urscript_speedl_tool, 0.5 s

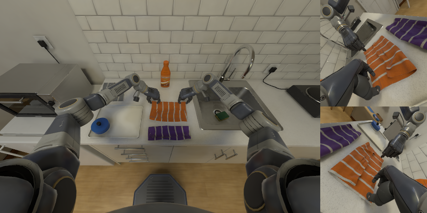R 167 582 495, 0 99 14, -100 0 0, 19, tips 15 23 125, 15 70 125, 6 44 74, -10 41 66, -22 39 59. L -42 582 496, 0 99 14, -100 0 1, 18, tips 15 -24 124, 15 -70 125, 7 -43 74, -10 -41 66, -21 -39 60. Base. Head 0 52. Camera 1540, 0 79 62, 100 0 0

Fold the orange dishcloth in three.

speedl(in_tool([-0.042, -0.003, 0.037, 0.00, 0.02, 0.00]), a=5) # right
rq_move(197) # right
set_thumb([0.000, -0.004, 0.000]) # right
set_index([0.000, 0.004, 0.000]) # right
set_middle([0.000, 0.000, 0.000]) # right
set_ring([0.000, 0.000, 0.000]) # right
set_little([0.000, 0.000, 0.000]) # right
speedl(in_tool([-0.053, -0.016, 0.038, 0.00, 0.02, 0.00]), a=5) # left
rq_move(199) # left
set_thumb([0.000, 0.004, 0.000]) # left
set_index([-0.002, -0.004, 0.000]) # left
set_middle([0.000, 0.000, 0.000]) # left
set_ring([0.000, 0.000, 0.000]) # left
set_little([0.000, 0.000, 0.000]) # left
set_base([0.000, 0.000, 0.000])
set_head([0.00, 0.00])
